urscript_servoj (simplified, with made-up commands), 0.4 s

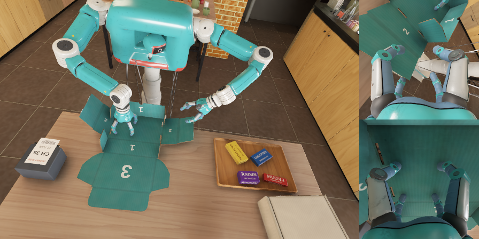R joints 78 24 -83 78 82 -76 24, 473 -51 865, 0 0 -100, 69 72 0, 92, tips 0 -53 123, 53 0 123, 0 52 123, -53 0 123. L joints 42 78 -57 112 -61 48 -66, 389 247 933, 3 -70 -71, 2 -71 70, 77, tips 0 44 123, 44 0 123, 0 -46 123, -45 0 123. Torso joints 479. Base. Camera 1056 166 1636, -66 5 -75, -8 99 13
right: servoj([1.3601, 0.4177, -1.4497, 1.3611, 1.4329, -1.3281, 0.4103])
right: rq_move(69)
right: set_thumb([0.000, -0.053, 0.123])
right: set_index([0.053, 0.000, 0.123])
right: set_middle([0.000, 0.052, 0.123])
right: set_ring([-0.053, 0.000, 0.123])
left: servoj([0.7315, 1.3682, -1.0001, 1.9566, -1.0614, 0.8422, -1.1452])
left: rq_move(98)
left: set_thumb([0.000, 0.044, 0.123])
left: set_index([0.044, 0.000, 0.123])
left: set_middle([0.000, -0.046, 0.123])
left: set_ring([-0.045, 0.000, 0.123])
set_torso([0.479])
set_base([0.000, 0.000, 0.0000])

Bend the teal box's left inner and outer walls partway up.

right: servoj([1.3526, 0.4071, -1.4569, 1.3426, 1.4338, -1.3272, 0.4005])
right: rq_move(60)
right: set_middle([0.000, 0.057, 0.122])
left: servoj([0.8950, 1.3600, -0.9810, 2.0685, -1.1118, 0.8771, -0.8802])
left: rq_move(103)
left: set_thumb([0.000, 0.045, 0.123])
left: set_index([0.045, 0.000, 0.123])
left: set_middle([0.000, -0.044, 0.123])
